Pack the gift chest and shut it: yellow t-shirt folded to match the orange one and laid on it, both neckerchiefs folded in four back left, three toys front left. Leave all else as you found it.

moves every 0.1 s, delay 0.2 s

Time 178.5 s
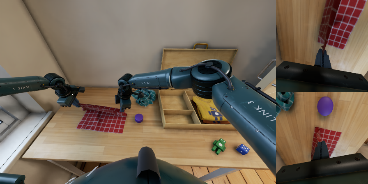C542 R478623344480598505529511405001e549542307 L411623352503598520491520403002e379538280 E504542

R496515483498498498500 L495515484507500500500
R497516482e495504499 L496516484507500500500e490511479
R497516482499499498500e495505499 L496516484507501499500e492511478
R497515483498498498500e494507499 L496515485507501499500e493509480
R497514485 L496514485507501499500
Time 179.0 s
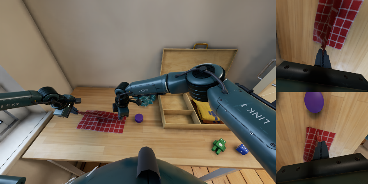C542 R476630336482598502533507406001e547544307 L409630344504595531490532406002e374541270 E504542

R497514486498498499500 L496514486506500499500
R497512487498498498500 L496512488506500499500
R498510490498498498500 L497510490507501499500
R499507493499498498500 L498507493507501499500
R500505495 L499504495506500499500
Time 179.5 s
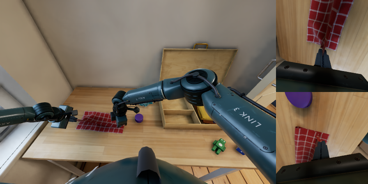C542 R474637328485599498536504407001e544548306 L407638337506591542489542410002e370545262 E504542

R500503498499499499500 L499502498504500500500
hold
hold
hold
R501501499 L499501499
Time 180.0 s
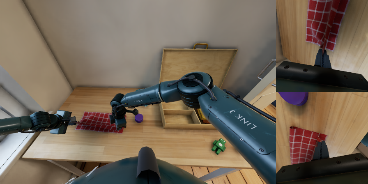C542 R473640326487599496538502408001e542550305 L407640335507587550489550414002e370546259 E504542

R501502499 L499503497
R500504498 L499506495
R500505498e502506499 L500506494
R500505497e504508499 L500506494
R501504498500500500510e502509500 L499505495500500500510
R500502499500500500508e501503500 L499502497500500500506
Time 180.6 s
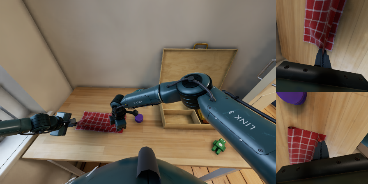C542 R473641325487599496538502408001e543551305 L406642333506587550489550414002e370546258 E504542

R500500499500500500514e501501500 L499500498500500500508
hold
R500499499500500500521 L500500498500500499505
R500499499 L500500498
R500498499500500500509 L499499498500500500500
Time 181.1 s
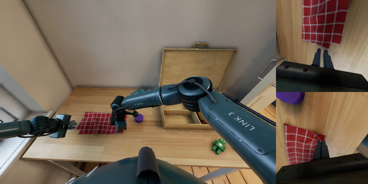C542 R473642324487599496538502408006e544553305 L406643332506587550489550414011e369546258 E504542

R500497499 L499498497
R500495499 L498497494500500500503
R501491498 L498496491
R502488498500500500504 L497495490
R502487499 L498494490
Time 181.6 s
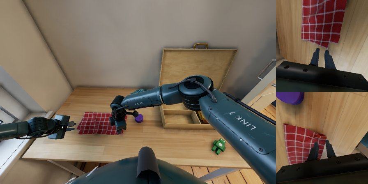C542 R473641324487599496538502408024e544552305 L405642330507587550489550414019e369546255 E504542

R502487499 L497492490500500500503
R504486501501497500500 L499490491497497499500
R506486503501493500500 L500487492493494499500
R509484506501491500500 L502483492490493498500
R511483508501491500500 L503481492490493498500
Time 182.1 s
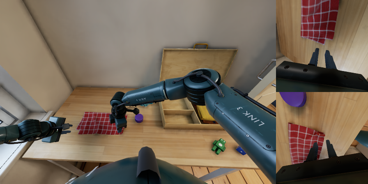C542 R475634323487599496540502408028e547547306 L404638325506587549491549413022e367545248 E504542

R512484509501491500500 L503481492491493498500
R511486508501491501503 L503482493491493498504
R508490507501491501500 L503486495491493498500
R506492505501492500500 L502490496491494498500
R503496503 L501495498494496499500
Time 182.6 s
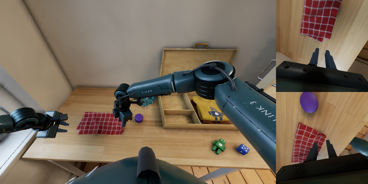C542 R480626327487599496554504416031e553542307 L405629320504594534504534406024e367544245 E504542

R501499501500498500500 L500499500
hold
hold
hold
hold
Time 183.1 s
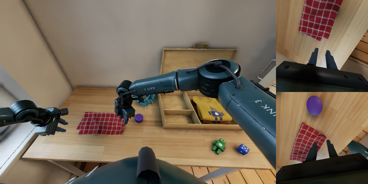C542 R482624328487599496561505421031e554541307 L406626319504597526510525404026e367543247 E504542

hold
B501500500
B502500500
B504500500
B505500500
B506501500
B507501500
B508501500
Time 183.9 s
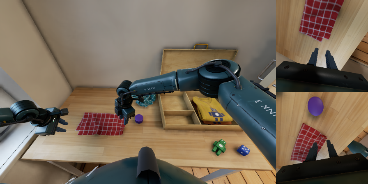C542 R482624328487599496561505421031e554541307 L406626319504597526510525404026e367543247 E504542

B508501500
R500500500 B509501500
B510501500
B510501500
B510501500
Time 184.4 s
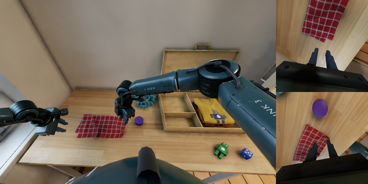C542 R482624328487599496561505421031e554541307 L406626319504597526510525404026e367543247 E504542

B511501500
B511501500
B511501500
B510501500
B510501500
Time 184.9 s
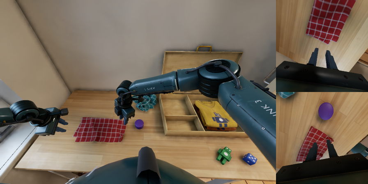C542 R481624328487599496561505421031e554541307 L406626319504597526510525404026e367543247 E504542

B509501500
B509501500
B508501500
B508500500
B507500500
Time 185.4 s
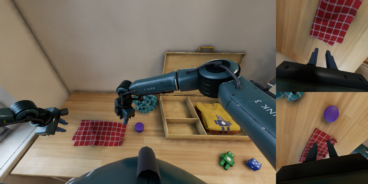C542 R482624328487599496561505421031e554541307 L406626319504597526510525404026e367543247 E504542

B505500500
B504501500
hold
B502500500
hold
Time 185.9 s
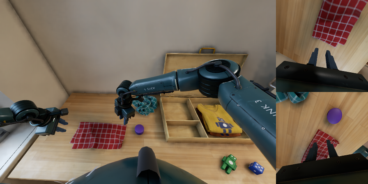C542 R482624328487599496561505421031e554541307 L406626319504597526510525404026e367543247 E504542

hold
hold
hold
hold
hold
hold
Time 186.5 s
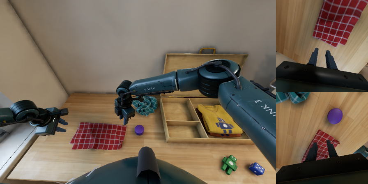C542 R482624328487599496561505421031e554541307 L406626319504597526510525404026e367543247 E504542

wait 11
L500500500500499500500
R500500500500497500500 L502500499500495499500
R500501500499494500500 L505500498500491497500
R500501500499493500500 L509500497501489497500
R499502500499493500500 L512500496501489497500
R499502500499493500500 L517500494500489497500
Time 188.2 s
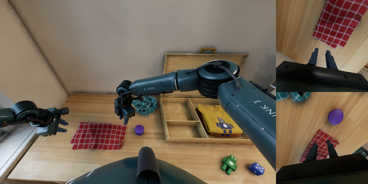C542 R482624328487599495565504424031e554542307 L407626319504596526519525405026e367543247 E504542

R499503501499493500500 L520500494500489497503
R500503502499493500500 L522500493500489497500
R499504501499493500503 L524500492500489497500
R499504501499493500500 L526500491501488497500
R498504500499493500500 L527500492501488496500
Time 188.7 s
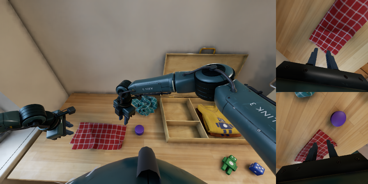C542 R481625329488599491574503433031e553544307 L417626316503596528539524411029e368544250 E504542

R499504501499493500500 L528500492500489496500
R499505501499493500500 L527500492500489497500
R499505502499493500500 L527500493500489497500
R499506501499493500500 L527501494500488497500
R499506501499493500500 L525501495500488497500e508503526
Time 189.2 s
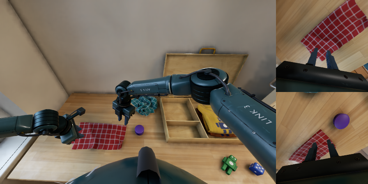C542 R481628329489599488582502443034e551547307 L431626311503595530558522422029e369545258 E504542

R498505501499493500500 L523500496501489497503
R498505502500493501500 L523500497501489496500
R499505502500493501503 L523502496500489496500
R499506501499493500500 L524504497501489496500
R498505501499493500500 L525505497501489496500
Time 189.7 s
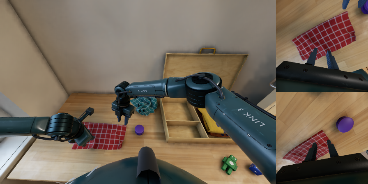C542 R480630330491598485589502454035e548550306 L444626309503595531575519436032e374548271 E504542

R498505501499493500500 L525506497501489496500
R499505501499493500500 L525507497501489496504
R499505501499493500500 L525508497501489496500
R499504501499493500500 L525509498501489496500e522515522
R499504501499493500500 L524509498501489496500e524514521
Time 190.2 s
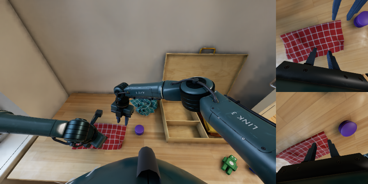C542 R479633330493598482594501467037e545553305 L457629307503594533587514453036e383555283 E504542

R499504501499493500500 L523509497500489496500e522516517
R499503501499493500500 L521508498500489496500
R499502501499493500503 L519507498501489496503
R499502501500493500500 L516506498501489496500
R499502500500493500500 L513506499501489496503
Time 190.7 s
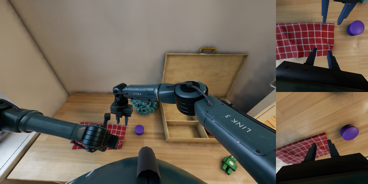C542 R479635331495598479598500479038e541556304 L470634306503594535596507472036e394563293 E504542

R500502500499493500500 L509504500501489496500
R500501500499493500500 L506503499501490496500
L502501500501493497500
R500500500500498500500
L500500500500500500500
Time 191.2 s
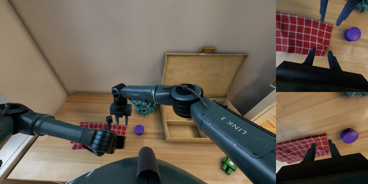C542 R478636331498597478600500492040e538557303 L475636305503593537600500491040e400570295 E504542

hold
hold
R500503500500500501500 L501503500500500501500
R501507499500500502497 L503506500500500502497
R503511498500500502500 L504511500500500502500
R504513498500500502497 L505514500500500502500
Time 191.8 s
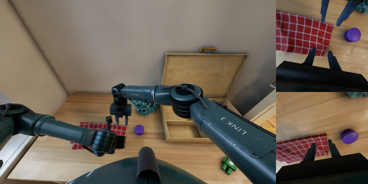C542 R478637331498597478600501493040e538558303 L475637305503593537600500492040e401571295 E504542

R503514498500500502500 L504514500500500503500
R503513498500500502500 L503512500e510504504
R501510499 L502510500
R501508500500500501500 L501508500
R500507500 L500506500
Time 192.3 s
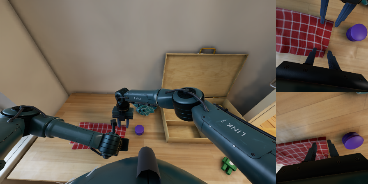C542 R480643330494597478600504493035e540561302 L477643305499593537600505492037e406575296 E504542

R500506500 L500505500
R500504500 L500504500
R500503500 L500504499500500501500
hold
hold
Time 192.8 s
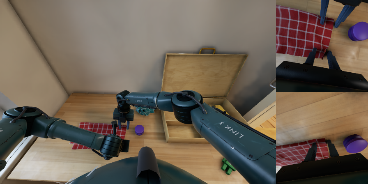C542 R480646330493597478600505493035e540564302 L477646306499593538600504492037e406576296 E504542

R499503500500500500496 L499503500499501500495
R498502500500500500492 L498503500499501500491
R496502501 L496503500500500501500
R496502500500500501495 L495503500500499501495
R496502500 L495503500
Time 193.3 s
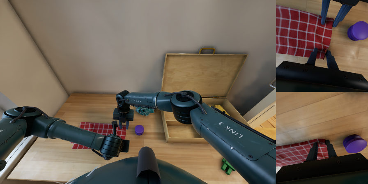C542 R480646330494597478600504493028e539564302 L477646306499593538600504491028e406576296 E504542

R497502500500500501495 L496503500499500500496
R496502500 L496503500
R497502500500500500496 L496503500500500500495
R497502500 L496503500
R498502500500500500496 L497503500499500500496
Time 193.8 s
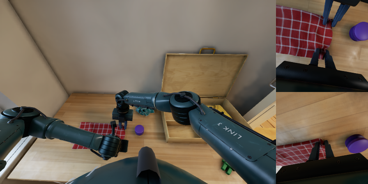C542 R479646330493597478600505493018e538564301 L476646306499593538600505492019e405576296 E504542

R497502500 L496503500
R498502501500500500495 L496503500499500500495
R498502501500500500495 L496503500500500501495
R498502500 L496503500
R498502500
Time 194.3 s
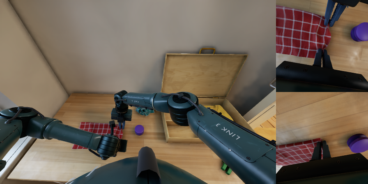C542 R477646330493597478600506493004e536564301 L475646306499593538600505492003e403575295 E504542

hold
hold
hold
R500499500 L497500500
R499495500 L497496500
R499489501 L498490500
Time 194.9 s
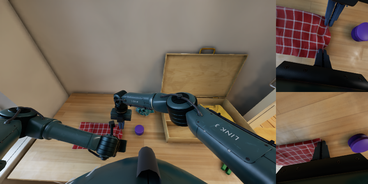C542 R476646331493597478600506493003e535564300 L474646306498592538600505492003e403575295 E504542

R499484501 L499484500
R499481500 L499481500
R498479500 L499479500
R498480500 L498480500e497488504
R499482500 L498483500
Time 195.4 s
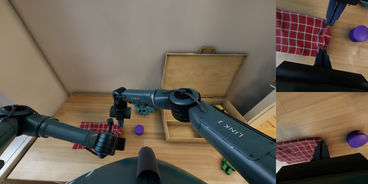C542 R476640330493597478600505493003e537560302 L473640306498593538600505492003e402572295 E504542

R499486500 L499487501
R499490501 L500491501
R500496500 L500495500
hold
hold
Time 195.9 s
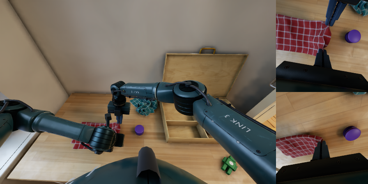C542 R475631331493597478600506493003e539555304 L473632306498593538600505492003e400568296 E504542

hold
R500498501 L500498501
R500494501500501500500 L500495501
R501489502 L500490502500501500500
R502485503500501499500 L501485503
R502480504500502499500 L501479504500502499500
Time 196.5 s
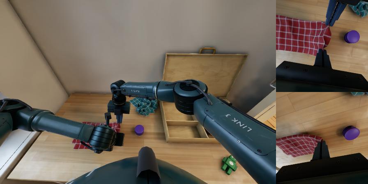C542 R475630331493597478600506492003e540554304 L473630306498592538600506492003e400567297 E504542

R502476505500503500500 L501476505
R503472506500503500500 L501472506500502500500
R504470507500503500500 L501470506500503501500
R504468507500503500500 L501468506500504500500e498479504
R505466507499503500500 L501466506499504500500e497476504
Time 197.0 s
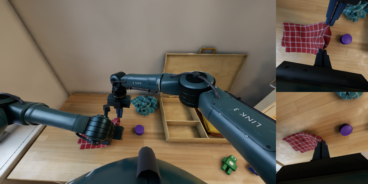C542 R477619333493597479599505488003e542548305 L473619308500593538599505489003e399561298 E504542

R505466507500503500500 L502466506500503500500
R505465507500504500500 L502466506500503500500
R505466506500504500500 L502466506500504500500
R505467506500505500500 L501466506500505500500
R506469505500505500500 L501468505500505500500
